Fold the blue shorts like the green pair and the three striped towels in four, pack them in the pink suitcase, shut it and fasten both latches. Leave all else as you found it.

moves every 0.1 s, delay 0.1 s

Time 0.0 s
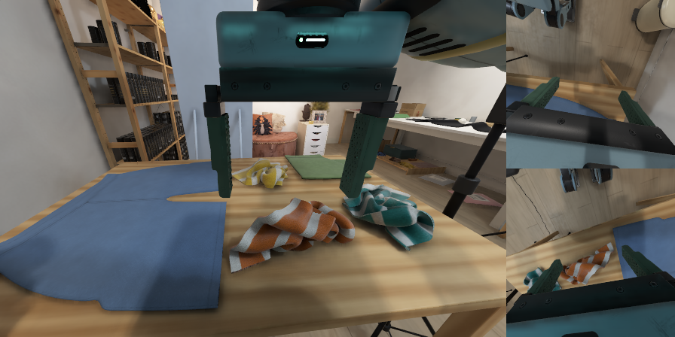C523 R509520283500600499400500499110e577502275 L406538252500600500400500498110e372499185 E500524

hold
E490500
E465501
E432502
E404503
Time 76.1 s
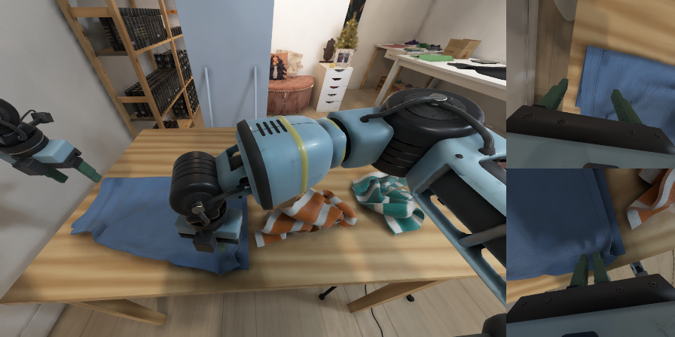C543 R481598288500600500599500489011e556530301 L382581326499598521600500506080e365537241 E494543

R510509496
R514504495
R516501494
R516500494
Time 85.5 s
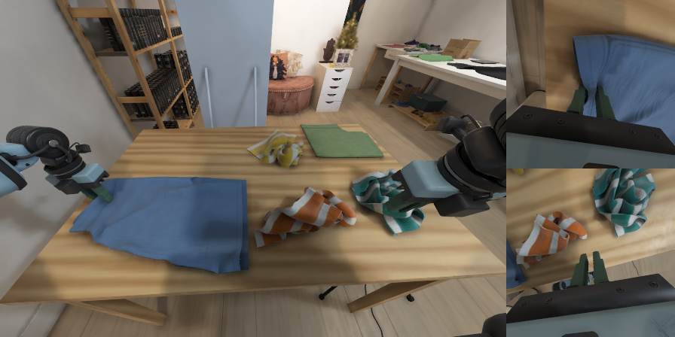C543 R571569298500597525600500497011e641529253 L385604326509600501599491506019e370545250 E494543

hold
hold
L502502500500500502490
L503502500500500504490
L503502500500500503494
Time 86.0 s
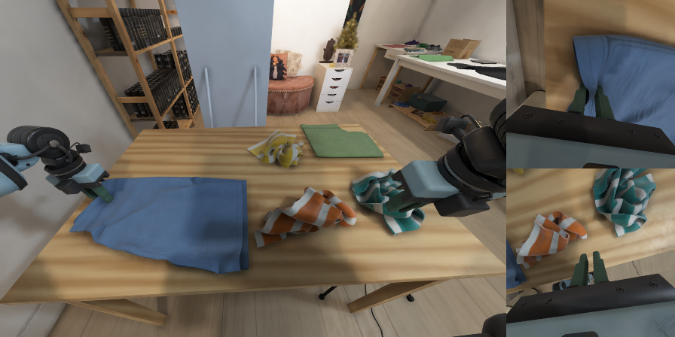C543 R571569298500597526600500497011e641529253 L385604326508600501600492506012e370545250 E494543

L502503500500500501495
L501505500
hold
hold
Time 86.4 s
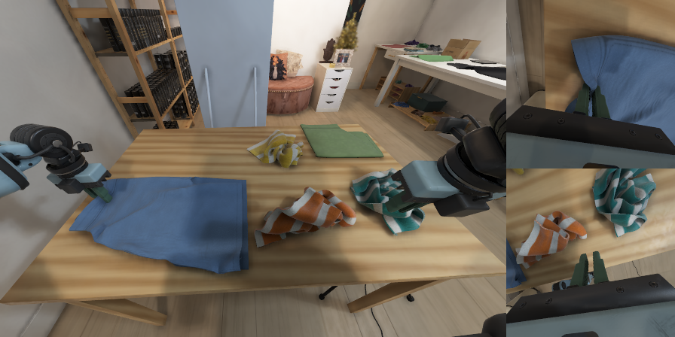C542 R571569298500597526600500497011e641529253 L386604326505600501600495506008e370545250 E494543

hold
L503494501
L505483501
L506476501
L507473500
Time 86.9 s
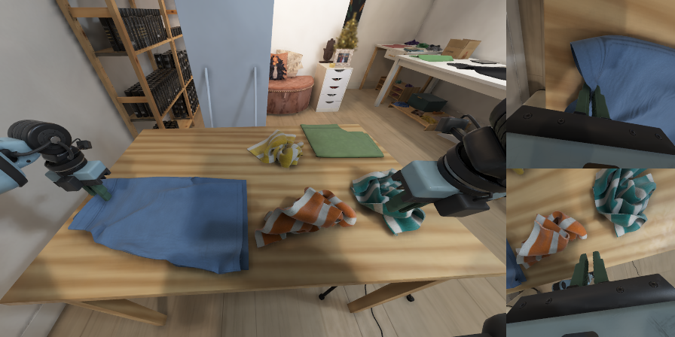C543 R571569298500597525600500497011e641529253 L387600325505600501600495506007e370543250 E494543

L512470500
L517469501
L519468502
L519469501
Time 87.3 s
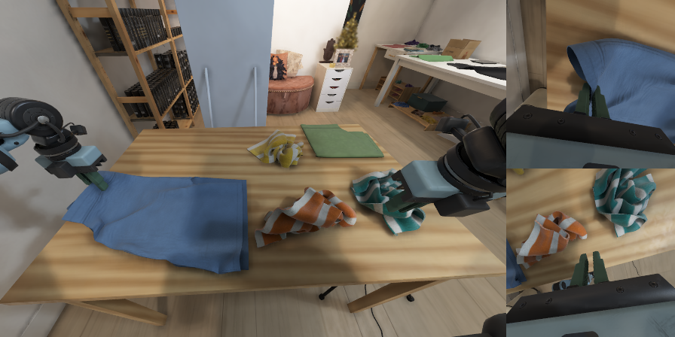C543 R571569298500597525600500497011e641529253 L392588326505600501600495506007e371539251 E494543

L519469501
L519470501e507485508
L522475501499500501500
L525481501499500502500
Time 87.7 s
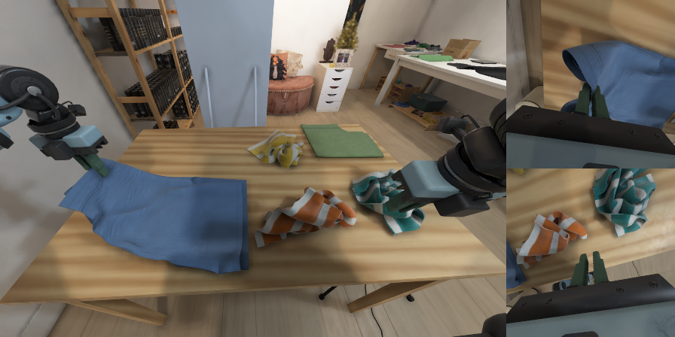C543 R571569298500597525600500497011e641529253 L400575326505600501600495506007e374534255 E494543

L526484501500500502500
L526484501
L526484501500500501500
L526484501500500502500
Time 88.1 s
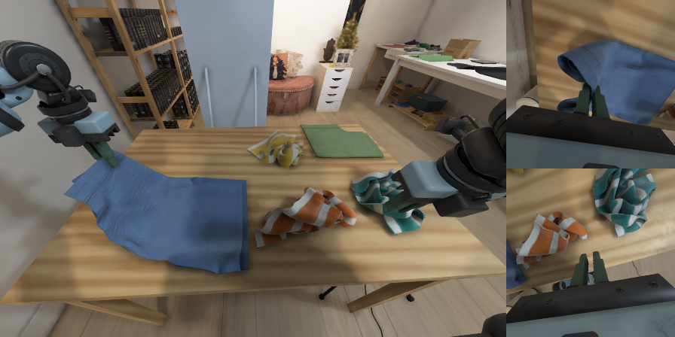C543 R571569298500597525600500497011e641529253 L411567327503600500600497506007e378530259 E494543

L526483501500500502500
L525484501
L515491501500500501500
L505497500
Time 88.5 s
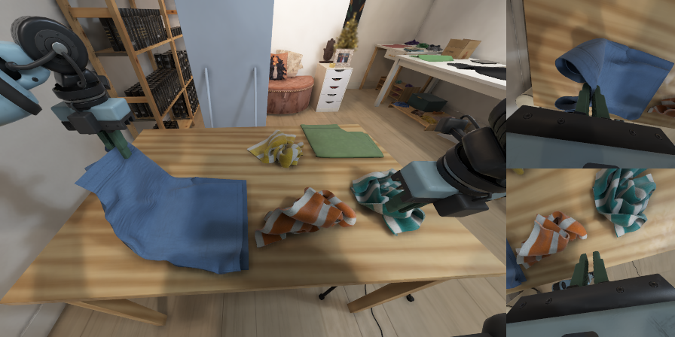C543 R571569298500597525600500497011e641529253 L423560328500600500600500506007e385526265 E494543

hold
hold
hold
hold
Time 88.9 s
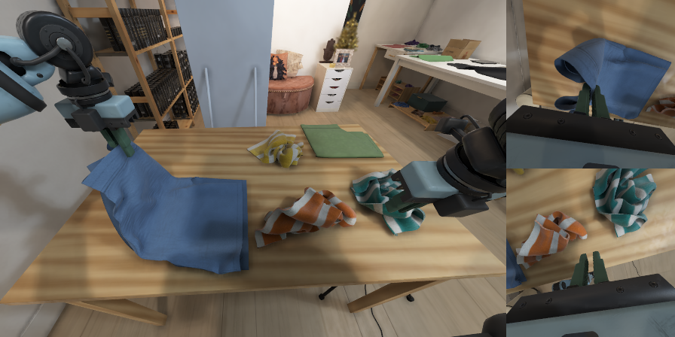C543 R571569298500597525600500497011e641529253 L424560327500600500600500506007e385526265 E494543

hold
hold
hold
hold
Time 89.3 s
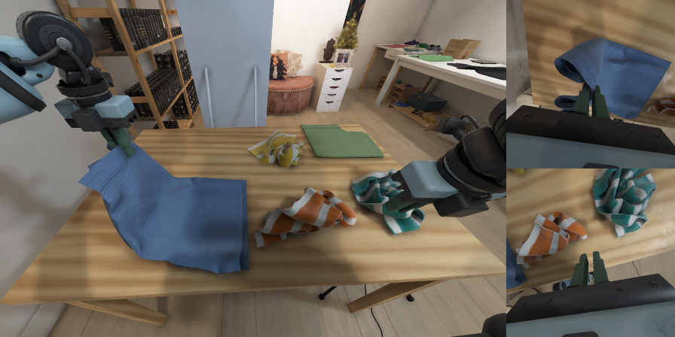C543 R571569298500597525600500497011e641529253 L424560327500600500600500506007e385526265 E494543

hold
hold
hold
hold
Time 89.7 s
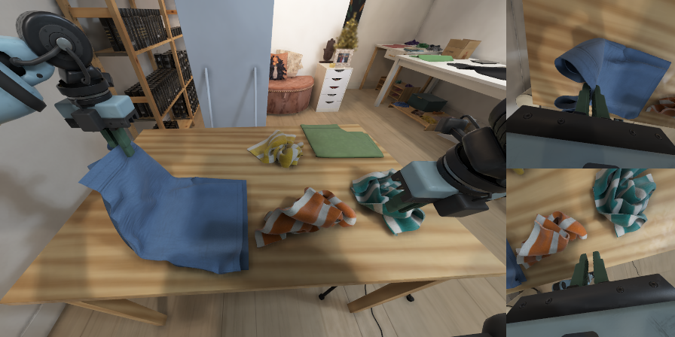C543 R571569298500597525600500497011e641529253 L424560327500600500600500506007e385526265 E494543

hold
hold
hold
hold
hold
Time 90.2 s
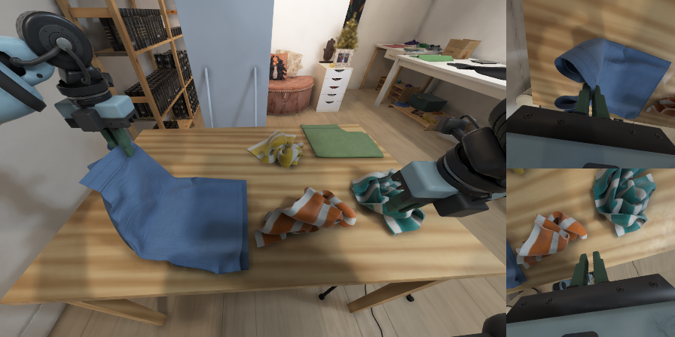C543 R571569298500597525600500497011e641529253 L424560327500600500600500506007e385526265 E494543

hold
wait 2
L511498501500500502500e506490502
L521497501500500504500e514484508
L526496501500500505500e519485512
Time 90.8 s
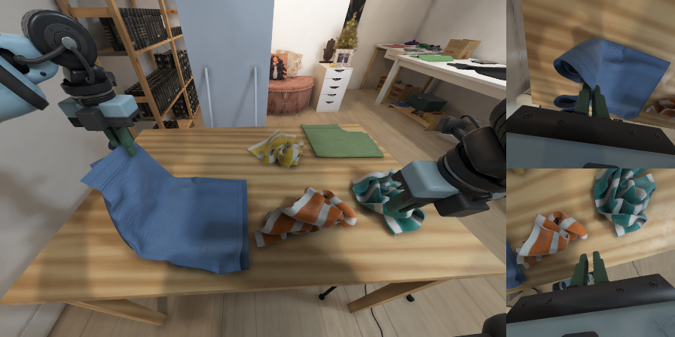C543 R571569298500597525600500497011e641529253 L428559328497600500600503506007e388522267 E494543

L526496501500500505500
L525497501500500504500
L525498501500500505500e520498513
L525505501500500506500e522502515
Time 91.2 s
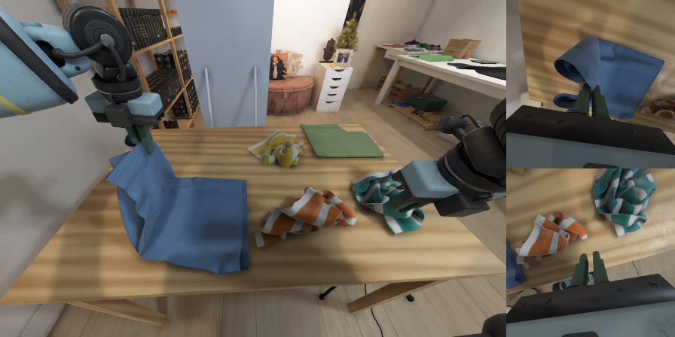C543 R571569298500597525600500497011e641529253 L438558328491600500599509506007e394520271 E494543

L525514501499500507500e522504514
L524518501499500508500
L524517501500500509500
L524517501500501509500
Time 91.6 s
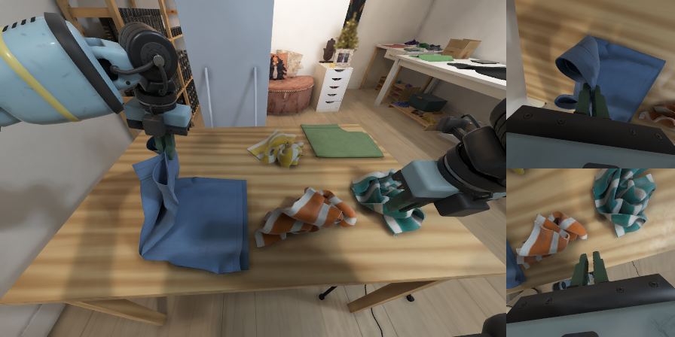C543 R571569298500597525600500497011e641529253 L448564329480598499598520506007e403521277 E494543

L524518501500501508500
L524518501500500508500
L525517501500500508500
L525517501500500509500
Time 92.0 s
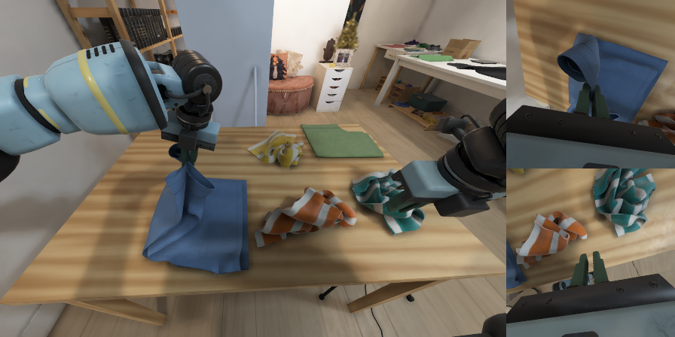C543 R571569298500597525600500497011e641529253 L458571330468595498595532505007e415523282 E494543

L525518500500500508500
L526520500500500507500
L526521501500500505500
L527522501500500505500
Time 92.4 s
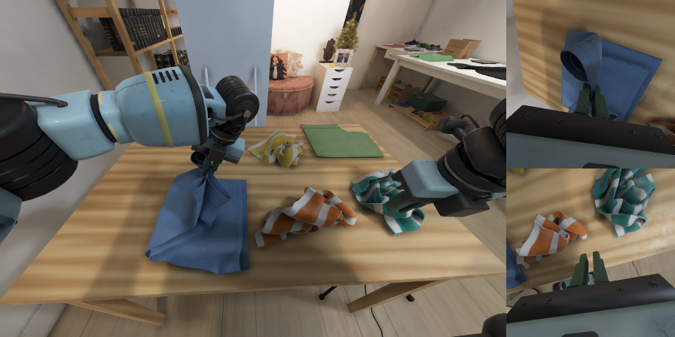C543 R571569298500597525600500497011e641529253 L469579330458591498590543505007e429526286 E494543

L527523501500500505500
L527523501500500505500
L527523501500500504500
L527523501500501504500
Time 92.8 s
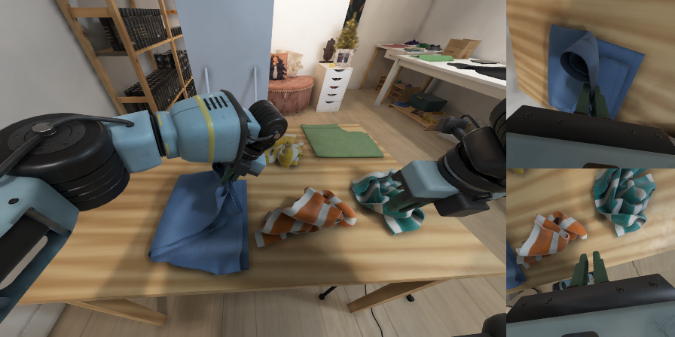C543 R571569298500597525600500497011e641529253 L482591331451587497587550505007e448534288 E494543

L526521501500501504500
L516513500
L506504500501500501500
hold
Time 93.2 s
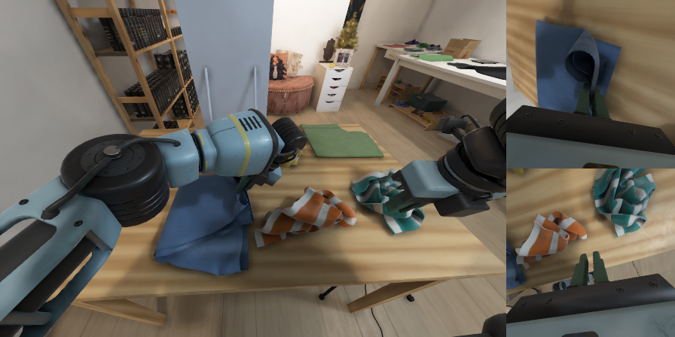C543 R571569298500597525600500497011e641529253 L489597331447585497585553505007e459539286 E494543

hold
L500500500
hold
hold
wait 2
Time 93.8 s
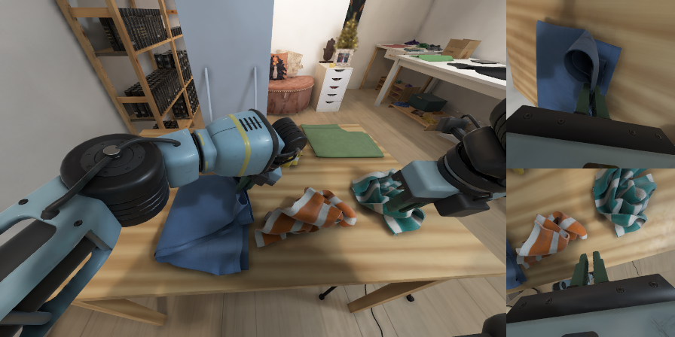C543 R571569298500597525600500497011e641529253 L489597331447585497585553505007e459538286 E494543

hold
Le498505500
Le499510501
hold
L501500500e501509500
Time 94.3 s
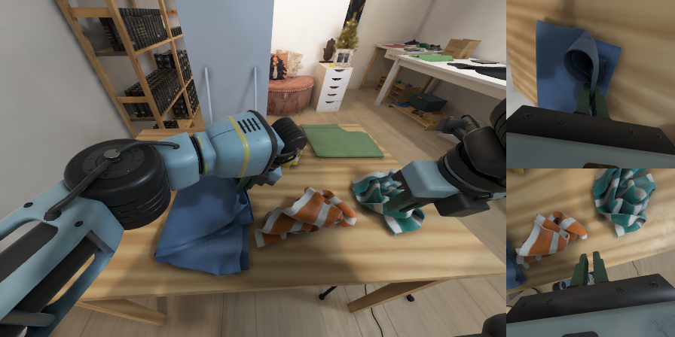C543 R571569298500597525600500497011e641529253 L489597331447585497585553505007e458541286 E494543

L505500501e505510498
L507502500e508508498
hold
hold
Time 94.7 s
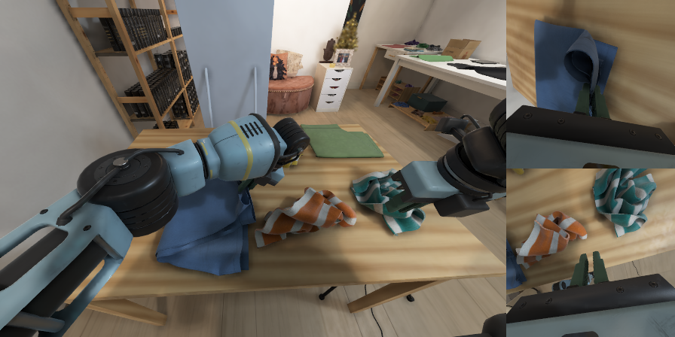C543 R571569298500597525600500497011e641529253 L491597331447585497585553505007e460544286 E494543

hold
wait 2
L501500500500500500529
hold
L500500500
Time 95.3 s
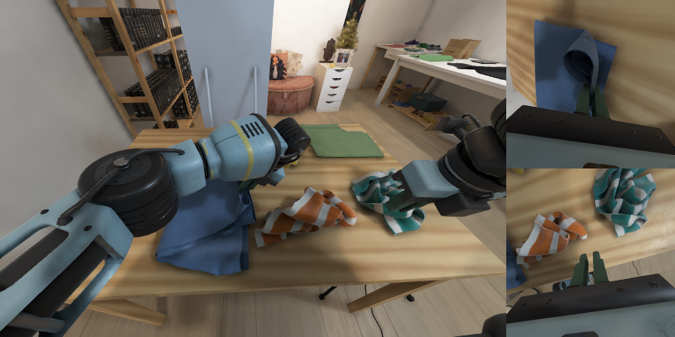C543 R571568298500597525600500497011e641529253 L491597331447585497585553505011e460544286 E494543

hold
hold
L505500500500500496500
L513500501500500489500e495494502
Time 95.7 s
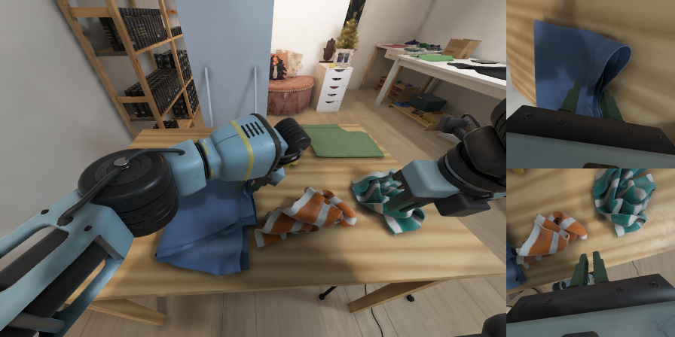C543 R571568298500597525600500497011e641529253 L491597331447585497585553505036e460544286 E494543

L519500501500500485500e490492501
L521500501501500484500
L521501500500500485500
L520501501500500486500
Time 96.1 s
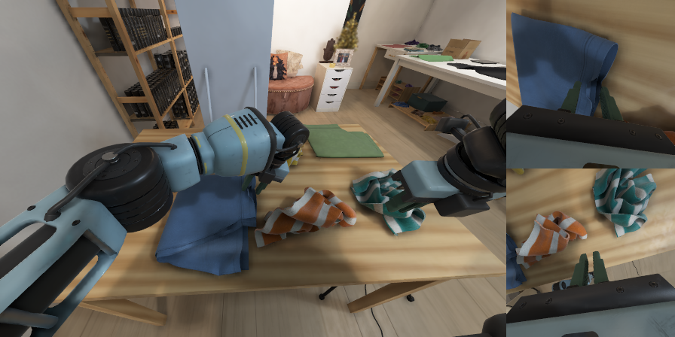C543 R571569298500597525600500497011e641529253 L499597332467594498594534505036e456542287 E494543

L520501501500500487500
L520500501501500488500
L513491500501500491500
L503477500500500494500
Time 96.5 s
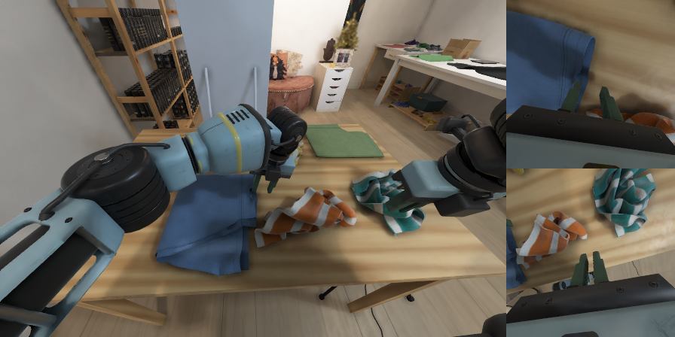C543 R571569298500597525600500497011e641529253 L508597332484599499599516506036e455543287 E494543

L496467500500500495500
L494465500500500496500
L486472499502500497500
L476482498505500497500
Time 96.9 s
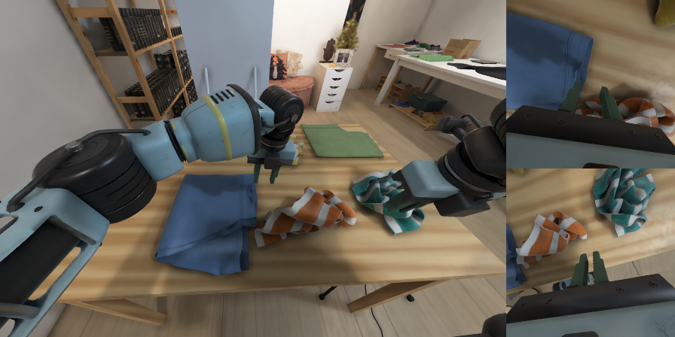C543 R571569298500597525600500497011e641529253 L506583332491600500599509506036e448536288 E494543

L468489498507500496500
L466492498508500496500
L467492497508501497500
L467491497507501497500
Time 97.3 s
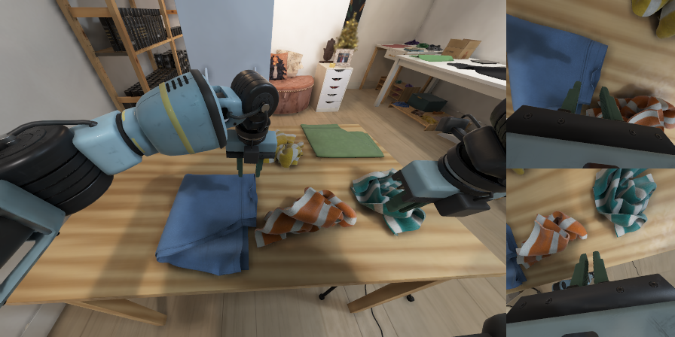C543 R571569298500597525600500497011e641529253 L493579331496599511600503506036e427536287 E494543

L475493498505500497500
hold
L499500500
hold
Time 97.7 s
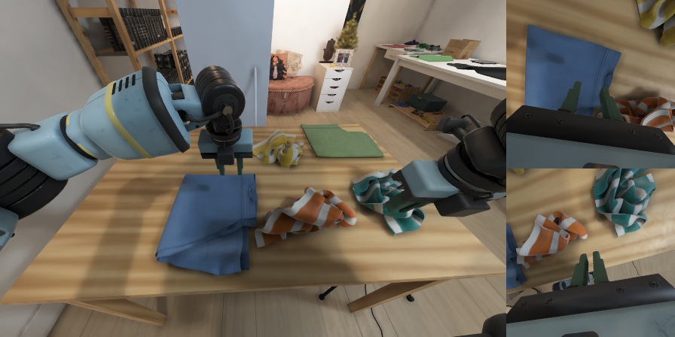C543 R571568298500597525600500497011e641529253 L485576330499598518600500506036e419536285 E494543

L500500500500500500523
L487504497499500500500
L469510492496500500500
L457514488494500500500
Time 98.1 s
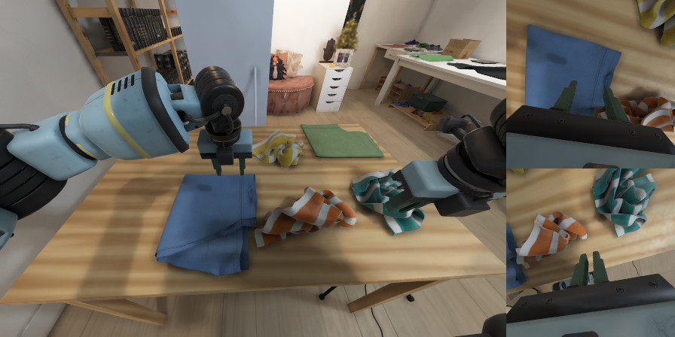C543 R571569298500597525600500497011e641529253 L483577330499599517600500506057e417536285 E494543

L453515486494500500500
L453515486494500500500
L454514487494500500500
L454515487493500500500
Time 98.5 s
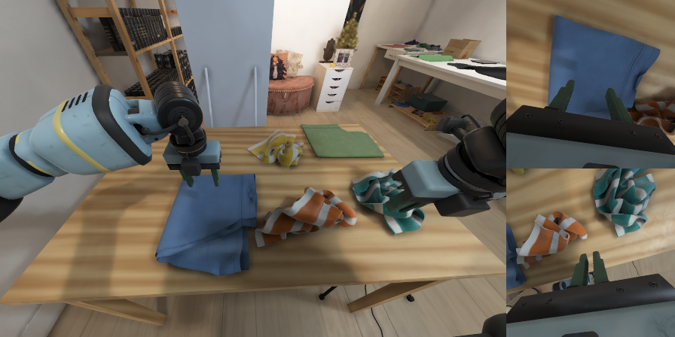C543 R571569298500597525600500497011e641529253 L461584323499600508600500506059e397542276 E494543

L454514487494500500500
L466516490495500500500
L485518495
L498521499
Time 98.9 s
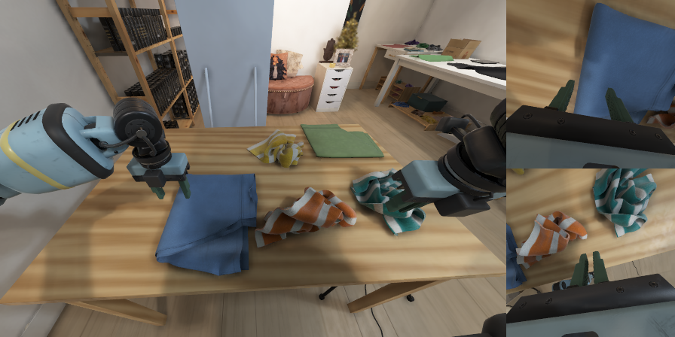C543 R571568298500597526600500497011e641529253 L446589318500600501600500506059e388545270 E494543

L501520500
L500521500e500507499
L500520500e500506499
L500515500e500505499
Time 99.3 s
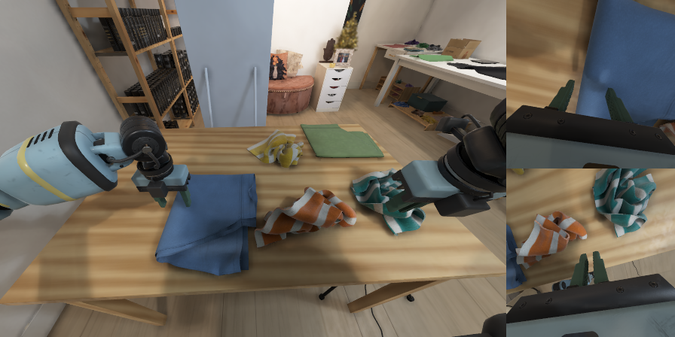C543 R571569298500597526600500497011e641529253 L445599318500600500600500506059e387549269 E494543

L500507500
hold
L500500500
hold
L500501500
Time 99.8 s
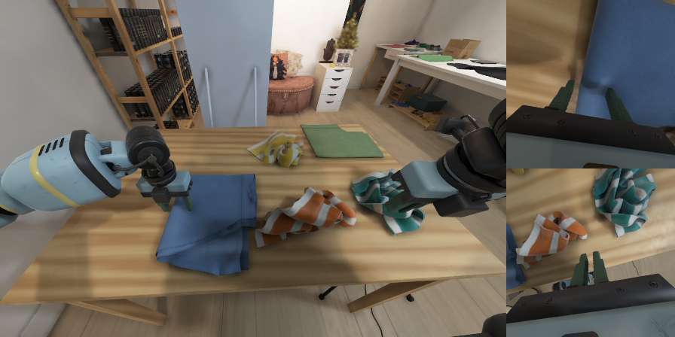C543 R571569298500597525600500497011e641529253 L445602318500600500600500506059e387550269 E494543

L500502500
L500502500
hold
hold
hold
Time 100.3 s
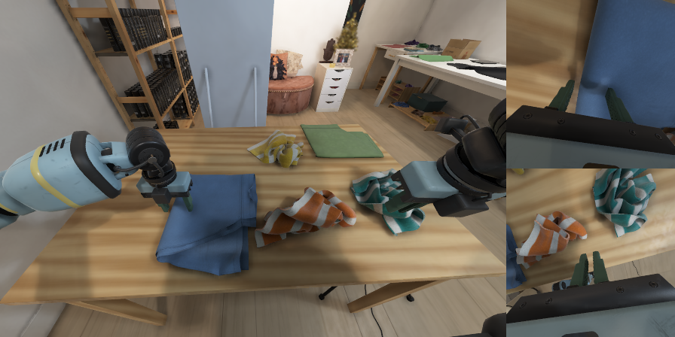C543 R571569298500597525600500497011e641529253 L445603318500600500600500506059e387550268 E494543

L500502500
L500503500
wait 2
L500502500
L500503500
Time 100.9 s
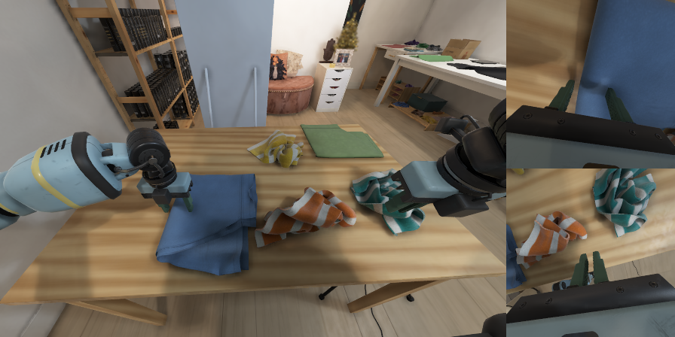C543 R571569298500597525600500497011e641529253 L445604318500600500600500506059e387551268 E494543

hold
hold
L500502500500500500500
L502503500500500499482
L506503500500500496500
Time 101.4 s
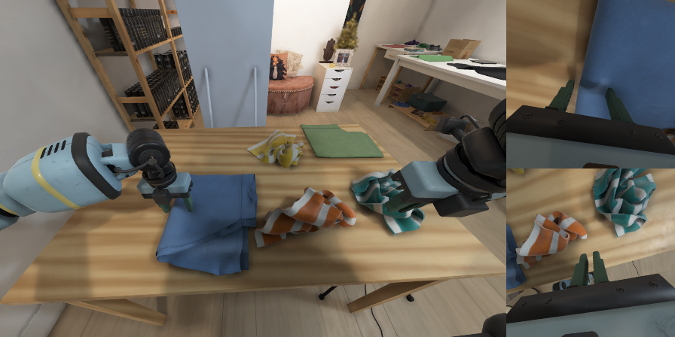C543 R571569298500597525600500497011e641529253 L445604318500600500600500506056e387551268 E494543

L507503500500500494500
L504503500500500496497
hold
hold
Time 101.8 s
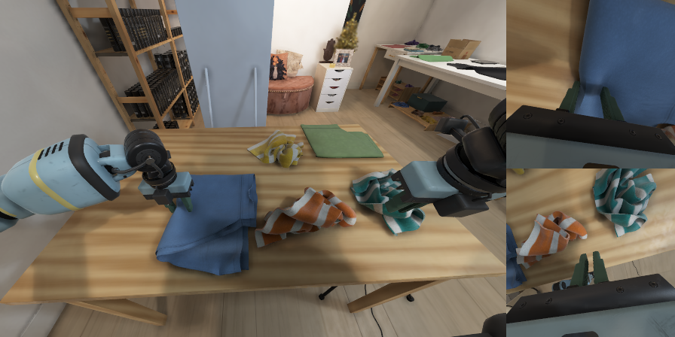C543 R571569298500597526600500497011e641529253 L447604318507600501600493506039e387552268 E494543

hold
L505502500500500500490
L508502500500500500490
L506502500500500500490
L503502500500500500490
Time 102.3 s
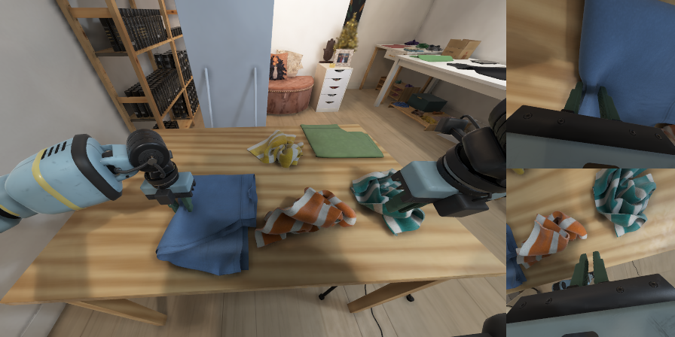C543 R571569298500597525600500497011e641529253 L449604318507600501600493506029e388552268 E494543

hold
L501503500
hold
hold
L502503500499500500496
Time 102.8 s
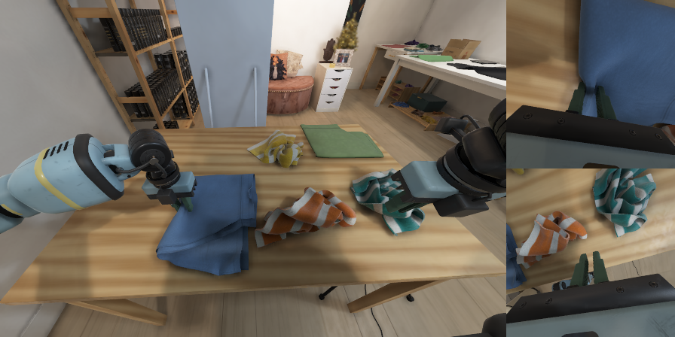C543 R571569298500597526600500497011e641529253 L449604319507600501600493506021e388552269 E494543

hold
L502503500500500500496
hold
hold
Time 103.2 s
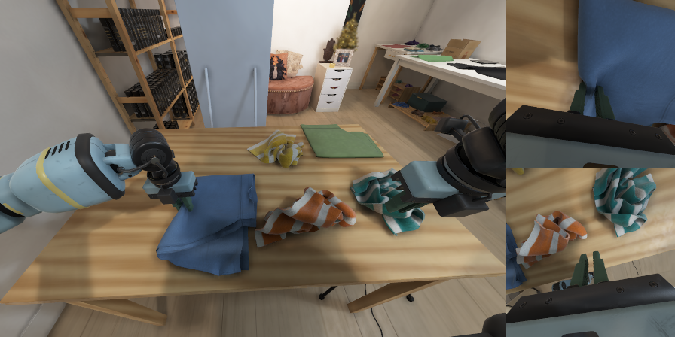C543 R571569298500597526600500497011e641529253 L450604319507600501600493506018e388552269 E494543

L500503499500500500496
hold
hold
L495500499499500504500
L487496499499500507496
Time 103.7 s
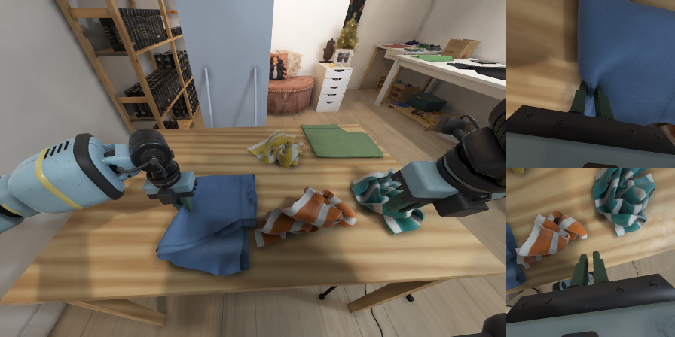C543 R571569298500597525600500497011e641529253 L450603319507600501600493506017e388552269 E494543

L475497499499500506500
L464500498500500503496
L459501498
L459501498
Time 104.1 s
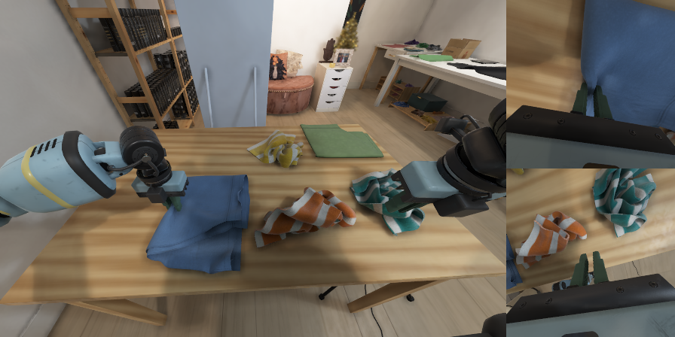C543 R571569298500597525600500497011e641529253 L438602318500600501600500506013e382550264 E494543

L460501499
L460501499499500500497
L459500499
L460501498500500501497e485494482
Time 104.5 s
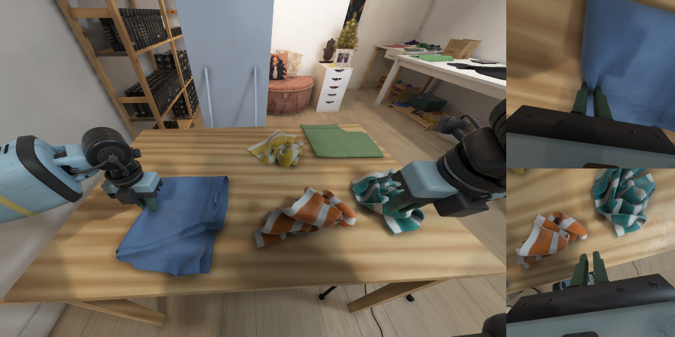C543 R571569298500597526600500497011e641529253 L421602317501600500600499506012e374550255 E494543

L460501498
L460501499
L460501499
L460501499499500500497
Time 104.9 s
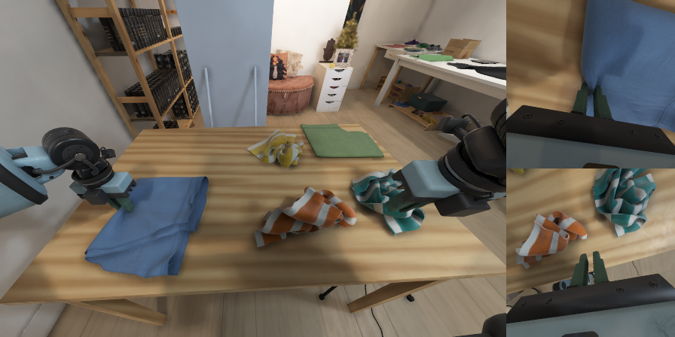C543 R571568298500597526600501497011e641529253 L406602316500600500600500506012e370548249 E494543

L460501498
L461501498
L469501499
L479501500
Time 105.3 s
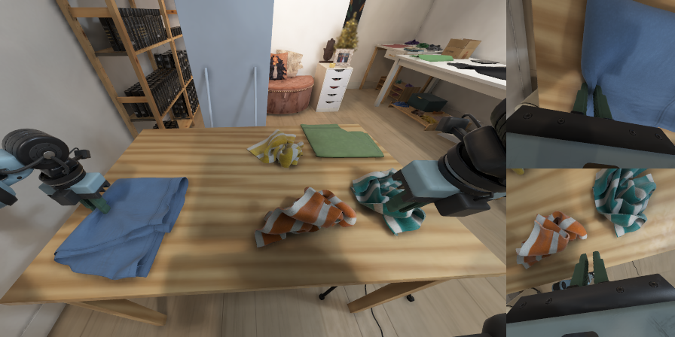C543 R571568298500597526600500497011e641529253 L388602315501600500600499506012e366547241 E494543

L489501500
hold
hold
hold
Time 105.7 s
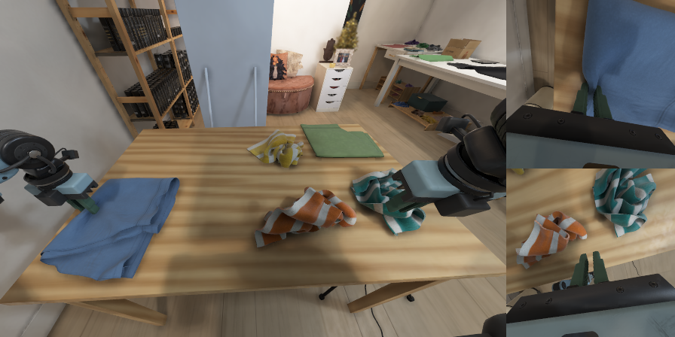C543 R571568298500597525600500497011e641529253 L384602314501600500600499506012e365547241 E494543

L498501501500500501538
L495501500
L493500500
L492496500
L496486501
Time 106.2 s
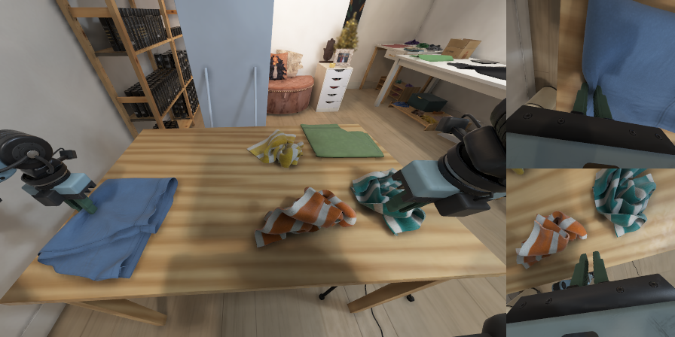C543 R571568298500597525600500497011e641529253 L381602314500600500600500506017e365547240 E494543

L503476501
L506470501
L506468500e501488503
L506467500e501487502
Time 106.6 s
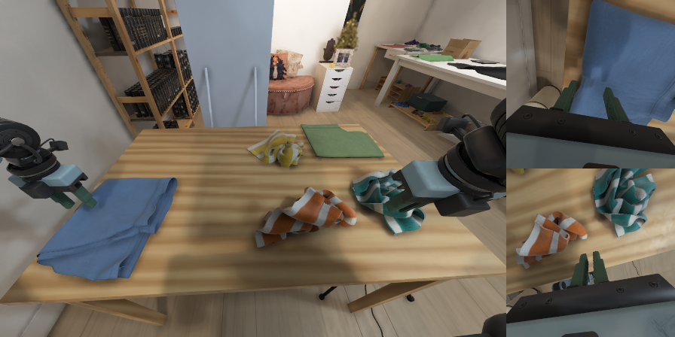C543 R571568298500597525600500497011e641529253 L382593314500600500600500506050e365544240 E494543

L506470501e502489504
L504482501e502494504
hold
hold
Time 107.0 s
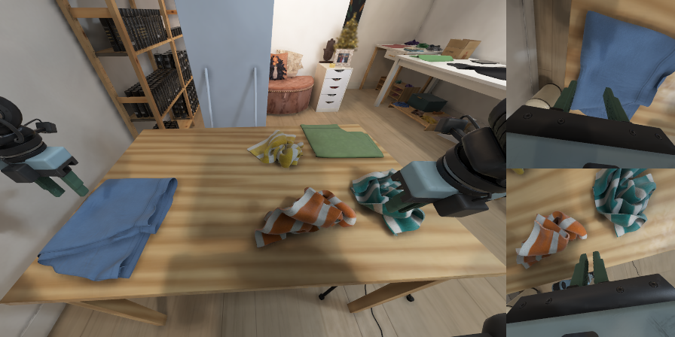C543 R571569298500597525600500497011e641529253 L384582315500600500600500506050e366540242 E494543

hold
hold
L521502496500499499496
L542504493501497499500
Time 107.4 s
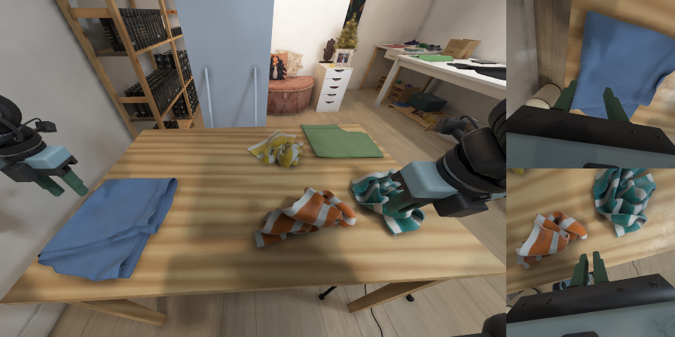C543 R571569298500597525600500497011e641529253 L387582314501600500600499506047e366541242 E494543

L551504491501496499500
L550504491500496499500
L550505491500497498500e508500514
L550505491500497498500
